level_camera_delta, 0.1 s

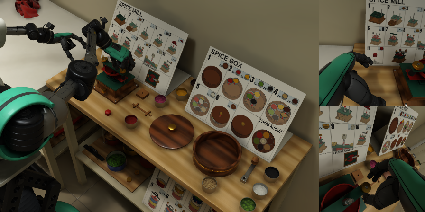R -156 1074 1249, 0 100 1, 99 0 -17, 34, tips 15 22 124, 24 71 126, 7 71 125, -10 40 66, -21 39 59. L -366 1101 1383, 58 76 -29, -45 1 -89, 88, tips 15 3 124, 24 -99 125, 6 -100 125, -10 -41 66, -21 -39 59. Base. Camera 1231, 0 72 69, 100 0 0

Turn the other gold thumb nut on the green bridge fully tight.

R506476492505494501499t500500500i500500500m500500500r500500500l500500500 L521493489503491514479t500488500i500512500m500512500r500500500l500500500 B500500500
